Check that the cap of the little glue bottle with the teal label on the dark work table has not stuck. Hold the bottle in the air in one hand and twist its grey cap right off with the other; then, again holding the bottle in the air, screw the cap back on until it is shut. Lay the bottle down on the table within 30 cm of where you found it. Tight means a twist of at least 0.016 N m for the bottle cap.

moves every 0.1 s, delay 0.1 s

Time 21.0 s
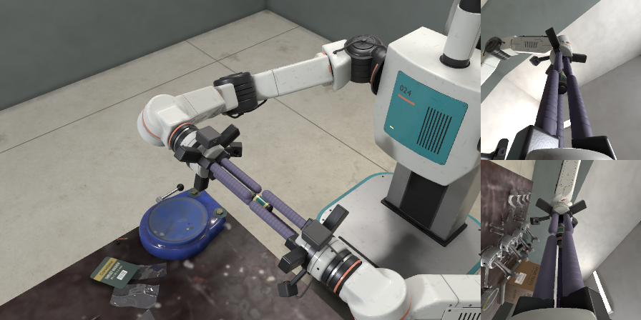C543 R507649387569510428571473565012e499682515 L508649386431491572432472432018e648667356

R501499501472496529500 L500499501528504471500
R501499502472496528500 L500498502528504471500
R501499501471496528500 L501499501528504472500
R500499501471496529500 L500499501528504472500
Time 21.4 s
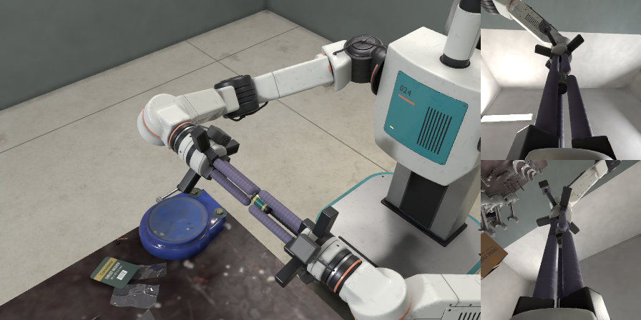C543 R507649387569510428568526569012e499684514 L508649386431491572428526435018e648667356

R500499501472496529500 L500499501528504471500
R500499502472496528500 L501498501527504471500
R500499502475496526500 L501498501525503474500
R500499501485498516500 L501499501515502485500
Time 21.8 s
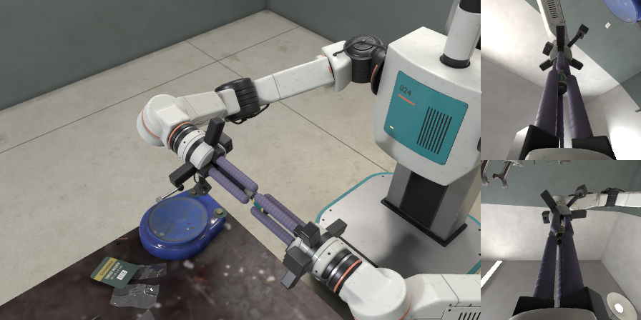C543 R506648387569509428541577549012e500686513 L508649386431491572449577461018e648667356

R501499501
hold
L500499502500500500500
hold
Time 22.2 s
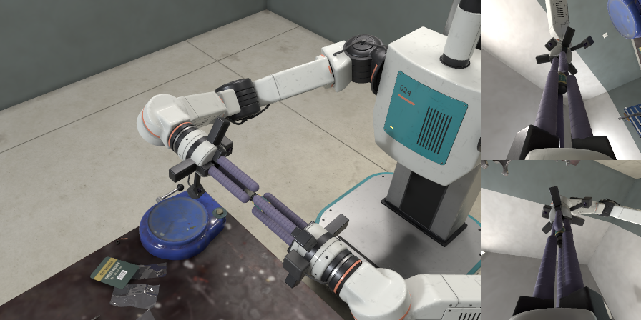C543 R506649387569510428528588539012e500686513 L508649386431490572460587473018e648667356

hold
R500499501490498510500e499494502 L501499501509501490500
R500499502483497518500e496486506 L501499501517502482500
R500498502488499513500 L501498501512502488500
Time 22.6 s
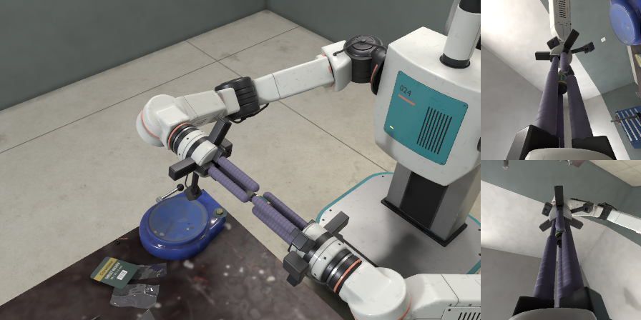C543 R506649387569509429522592534012e500685513 L508649386431491572465591479018e648667356

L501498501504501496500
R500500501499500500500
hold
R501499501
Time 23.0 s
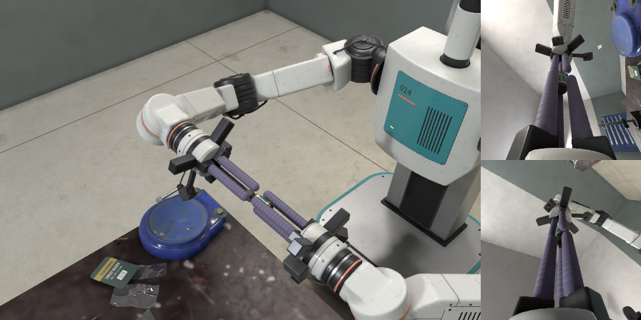C543 R506649388569509428511597523012e499683515 L508649386431491572476597489018e648667356

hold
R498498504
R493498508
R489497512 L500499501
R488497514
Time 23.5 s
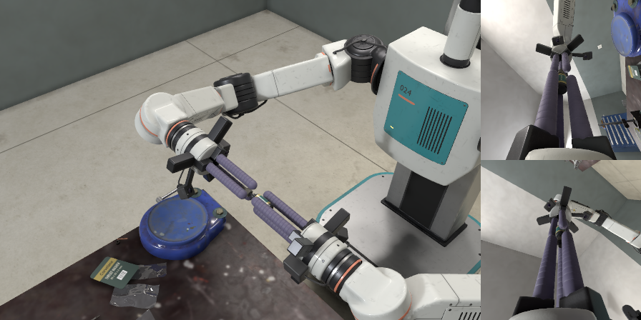C543 R505648389569509428511597524012e498683516 L508649386431491572476596489018e648667356

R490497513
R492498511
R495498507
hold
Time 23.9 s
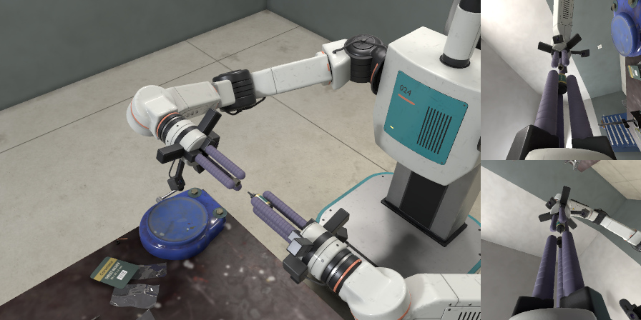C543 R500648394569509428512597523013e498682519 L508649386431491572476596489018e648667356

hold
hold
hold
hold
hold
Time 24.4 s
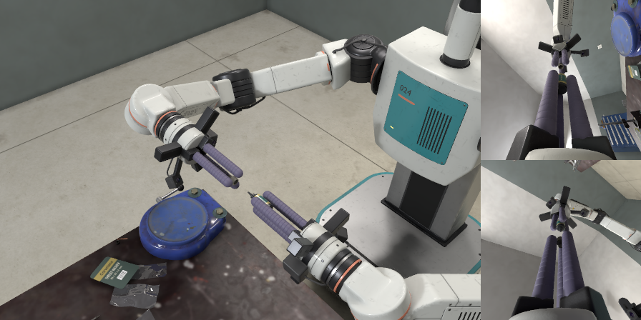C543 R499647395569509428511597524013e497682520 L508649386431491572476596489018e648667356

hold
hold
R507500495
R512501490
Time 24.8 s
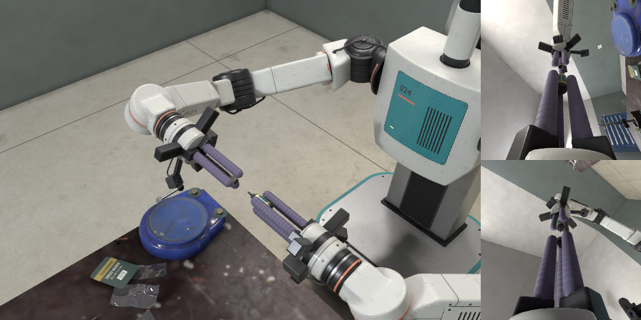C543 R499647395569509428511597524012e497682520 L508649386431491572476596489018e648667356

R513501488
R511500490
R509500493
R506500496
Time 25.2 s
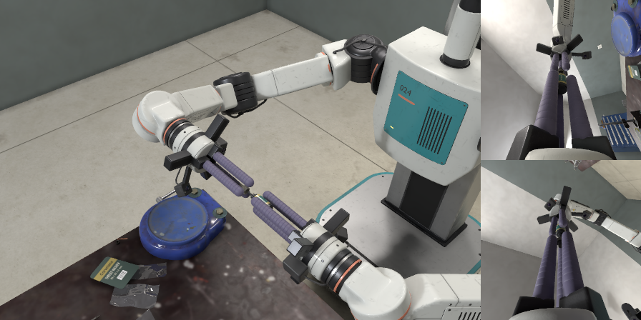C543 R504648389569509428511596524012e498683516 L508649386431491572476596489018e648667356

R503500499
hold
hold
hold
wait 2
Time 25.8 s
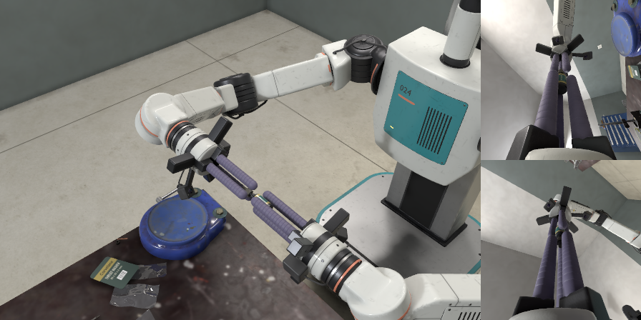C543 R505648388569509428511597524012e499683516 L508649386431491572476596489018e648667356

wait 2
R501498500
R502498500
R503499499
R503499499
R503499499
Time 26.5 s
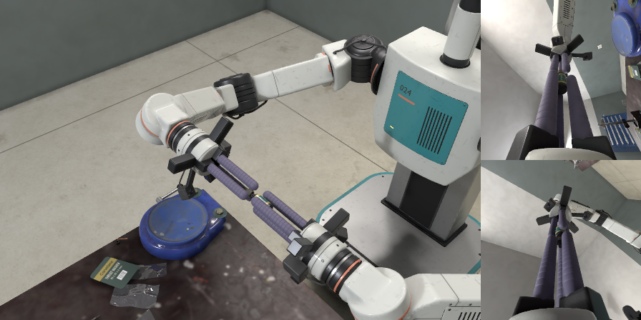C543 R506648388569509428511597524012e499683515 L508649386431491572476596489018e648667356

R503499499
R502499499
hold
hold
R501499501512501488500e498491501 L501499501488499513500e496510499
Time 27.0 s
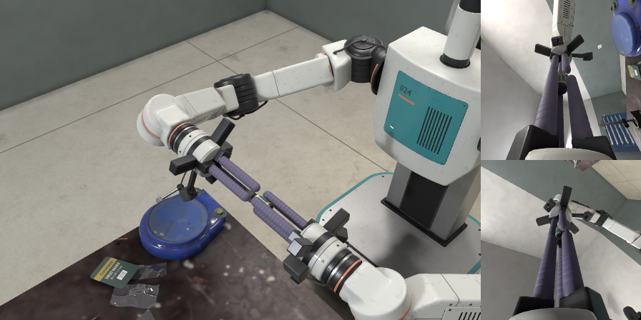C543 R507648387569509428511596524012e499683515 L508649386431491572476596489018e648667356

R501499501524503476500 L501499502476497525500
R501499501528504472500 L500499502473496529500
R501499501528504471500 L501499502472496530500
R501499500529504470500 L501499501471496530500
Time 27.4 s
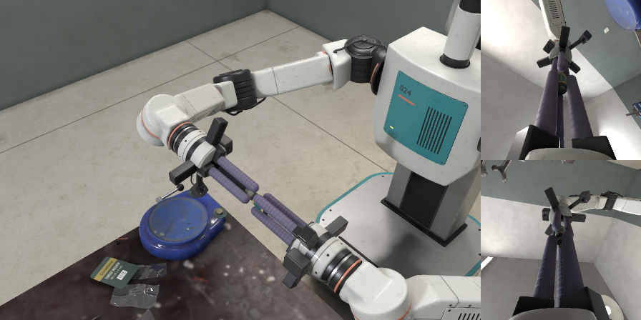C543 R507648387569510428539578548012e498680516 L508649386431490572450578463018e648671356

R501499500529504470500 L501499501471496530500
R501499501529504471500 L500499502471497530500
R501499501530504471500 L500499502471497529500
R501498501529504470500 L501498502471496530500
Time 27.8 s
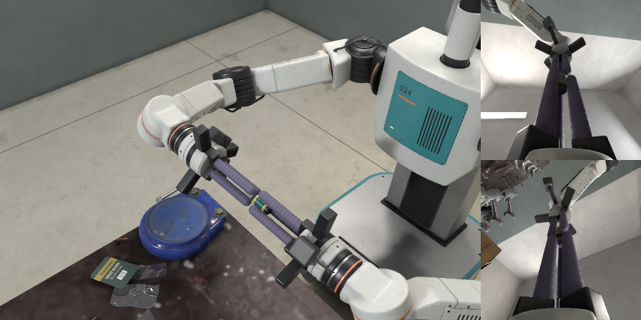C543 R507649387569509428568526569012e497678518 L508649386431490572428525435018e646676356

R501499501529504470500 L501499501471496530500
R501499500529504471500 L500499501471496530500
R500499500529504471500 L500499501471496530500
R501499501530504471500e499488501 L501499501471496530500
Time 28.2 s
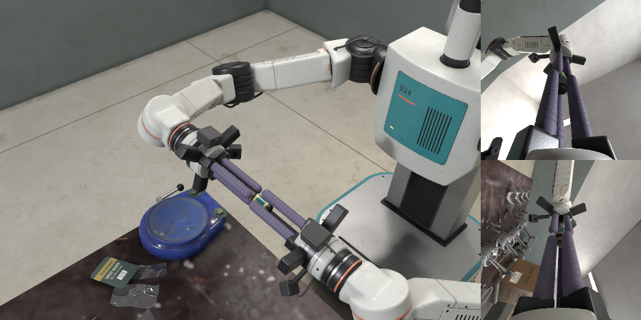C543 R507648387569509428569463562012e497675519 L508649386431491572436462433018e645681357

R501499501530504470500 L501499502471496530500e491518505
R501498501529504471500 L501499501471496530500
R501499501529504471500 L501499501471496530500
R501499501529504470500 L500499501471496530500
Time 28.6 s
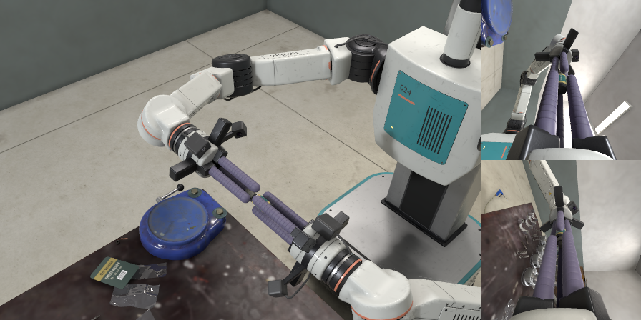C543 R507648387569509428543415530012e496671521 L508649386431491572469415459018e643687359

R501499501529504471500 L500499501471496530500
R501499501529504471500 L500499501471496530500
R501499501530504470500 L501499501471496530500
R501499501530504470500 L501499501471496530500
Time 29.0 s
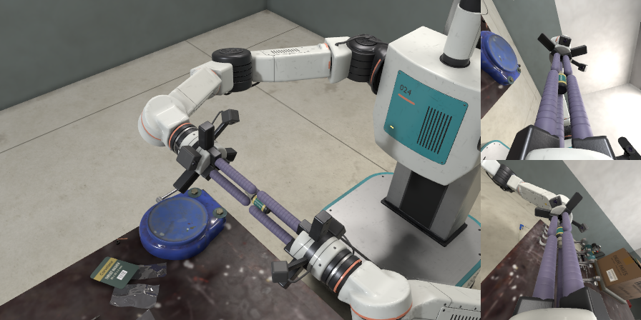C543 R507648387569509428500401487012e496667522 L508649386431490572514401500018e640692360

R501498500529504471500 L500499500471496530500
R501499501529504471500 L500499500471496530500
R501499501529504471500 L500499501471496530500
R501499501529504471500 L501499501471495530500
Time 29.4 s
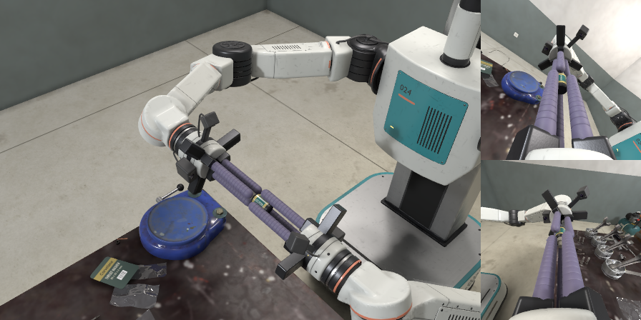C543 R507648387569510428456427448012e496663523 L508649386432490572555427542018e638695362

R502499501529504470500 L501499500471495530500
R501499501529504470500 L501499500471496530500
R501499501529504470500 L500499500471496530500
R501499501529504471500 L500499500472496530500
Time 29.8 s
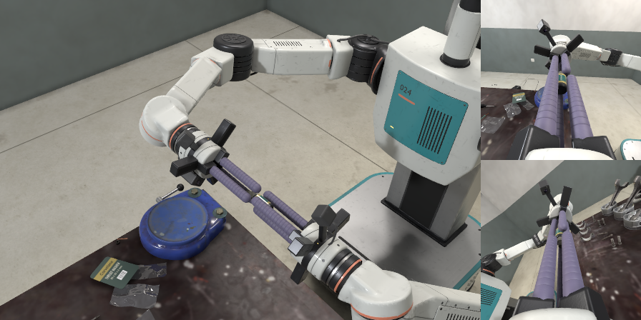C543 R507648387569509428430481431012e497659524 L508649386432491572573483567018e636698363

R501498501529504471500 L501499501472496530500
R501498501529504470500 L501498501471495530500
R501499501529504470500 L501499501471496530500
R501499501529504470500 L501499501471496530500
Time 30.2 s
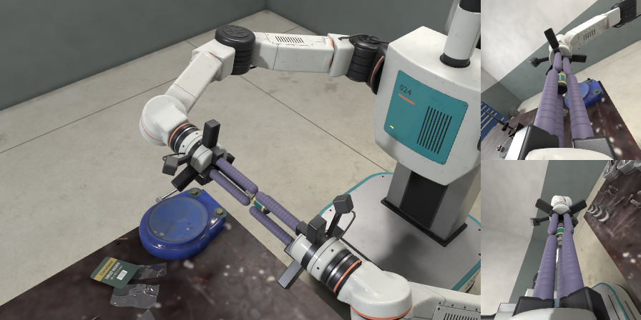C543 R507648387569510428430536438012e497654524 L508649386431490572565537567019e635701365

R501499501527504473500 L500499501473496527500
R501499501517502484500 L501498501483498517500
R502499501506500494500
R501499500501500498500
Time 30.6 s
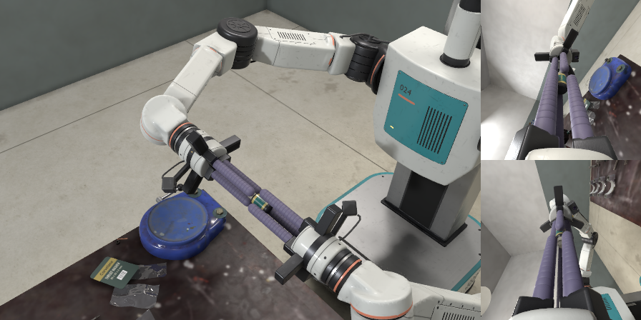C543 R507648387569510428453581466012e498649524 L508649386431491572536582545019e633703366

hold
R501499501 L500499501500500501523
hold
hold
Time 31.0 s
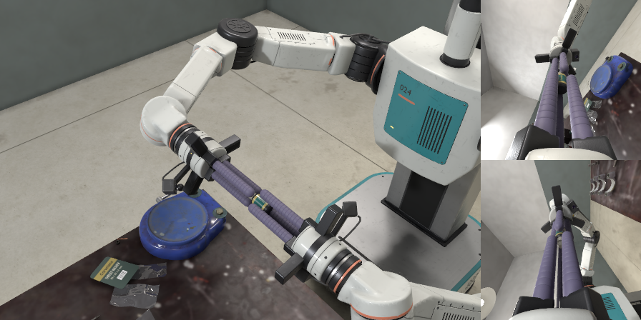C543 R507648387569509428454583467012e498650524 L508649386431490572535583544018e633703366

hold
L501499501500500499500
R501499501498500502500e499506497 L501499501499500495500e505487493
R501499501497499504500e499509496 L501499501499500491500e509476488
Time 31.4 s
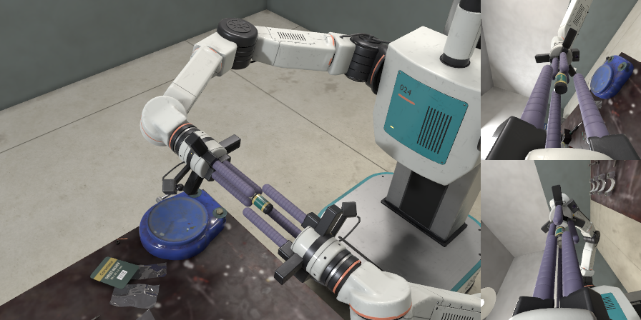C543 R507648387569509428455583467012e498650524 L508649386431490572535583544041e633703366

R501499501496499504500 L501498501499500484500e510464486
R501499501496500504500 L501499500498499478500
R501499501496500504500e499508498 L502498500496498474500
R501498501496499504500 L502499500494496472500
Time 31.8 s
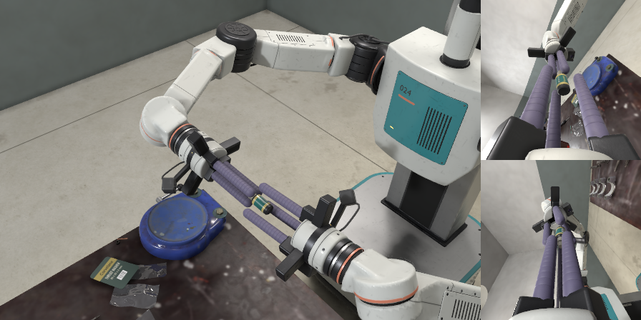C543 R507649387569510428450578462012e498652524 L508649386431508572553573543041e637688360

R500499501495499504500e499511495 L501499500492495472500
R501499501495500504500 L501500500489496474500
R501499501496500504500e499510497 L501499501487496476500
R501499501496499504500 L502498500486496478500
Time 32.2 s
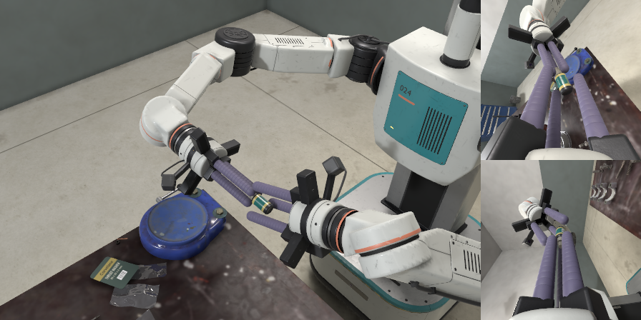C543 R507649387569509428445572457012e497656524 L508649385437543565576551539041e633667360

R500499501496499504500e500508495 L503498499488497483500
R501499501496500504500 L502499499491498489480
R501499500497500503500 L501500500494499495500
R501499500 L501499501
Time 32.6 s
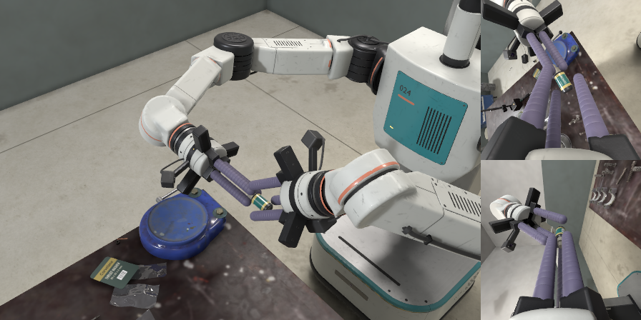C543 R507649387569509428442566452012e497659524 L508649385449568552586537536041e628650365

hold
hold
hold
R501499501500500500511 L501499501500500500497
hold
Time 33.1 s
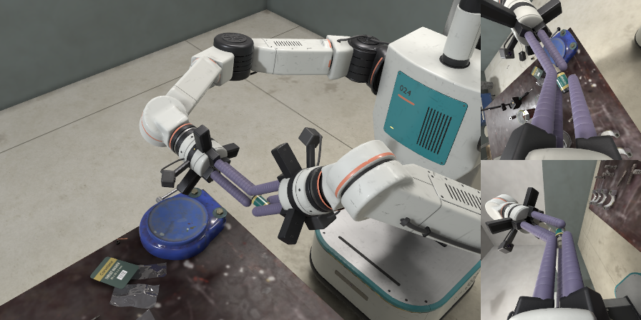C543 R507648387569509428441564452012e497659524 L508649385450570551586536535024e627649365

hold
hold
R500498502e500504497
R498498505e499507498
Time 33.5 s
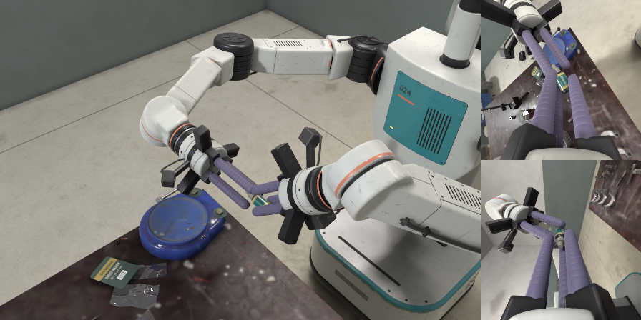C543 R507649387569509428441565452023e497659524 L508649385450570551586536535024e627649365

R493498510500500500505e498509499 L499501499500499500490
R487496516e498510504 L495506496500496499490
R482493523500500500509e498507511 L489513490499491498490
R480490530e498501516 L482522483498486497500
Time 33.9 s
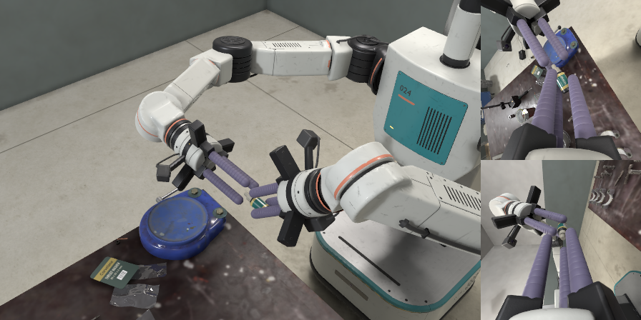C543 R503648391569509428441565452028e496662526 L507650384449571549586536538023e627649365

R480487534500499501510 L477532478498480496500
R480487535 L474540476498476496500
R483488530500500500504 L475544476498474497500
R487490522 L477549478498473498500
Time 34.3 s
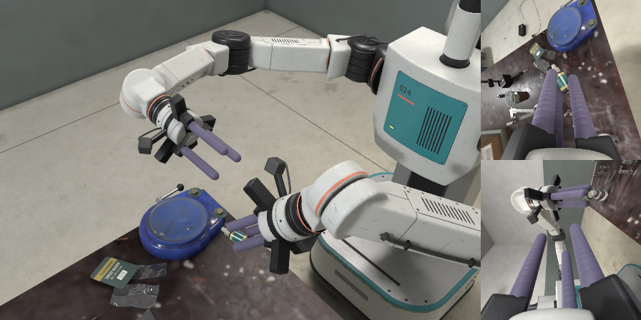C543 R494643405569510428441564452047e495661535 L497664375442575532574532559023e625653365

R493494514 L481549483498475500500
L486549487498479501500
R501499501 L491545491499485501500
L494538495500492501500
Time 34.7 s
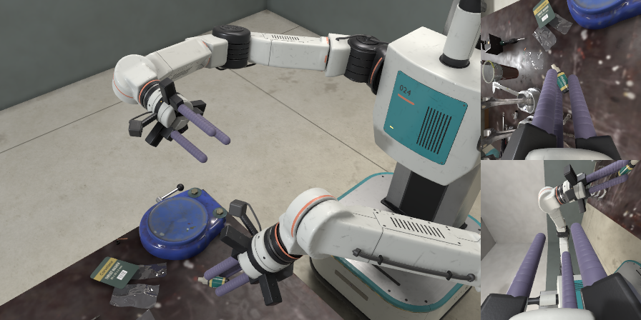C543 R490641412569509428441564452050e495660539 L488686367436577508549532581023e625661364

L497529498500496500500
L500518500
L501509501
L501504500
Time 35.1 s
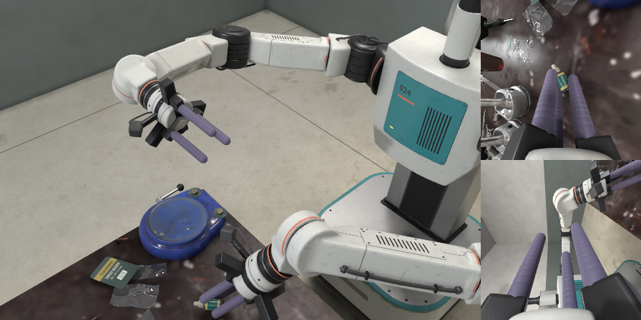C543 R490641411569509428441564452050e495660539 L486700366436576503542532585023e625667363

L501502500
hold
hold
hold
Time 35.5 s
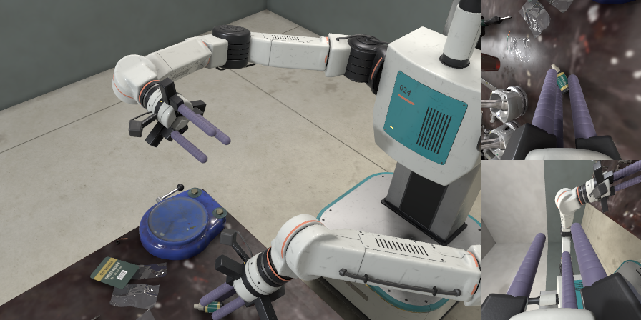C543 R490641411569509428441564452050e495660539 L486701366436577503542532585023e625668363

hold
hold
R502499500 L502498499
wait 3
L501499501500500501510
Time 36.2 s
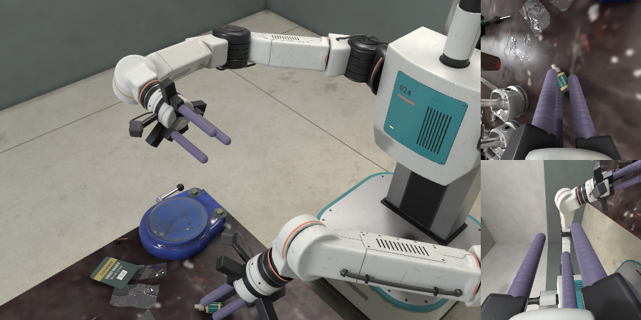C543 R490641411569509428441564452050e495660539 L487701365436576503542532585023e625668363

L501499500500500501507
L501499500
hold
L501497501
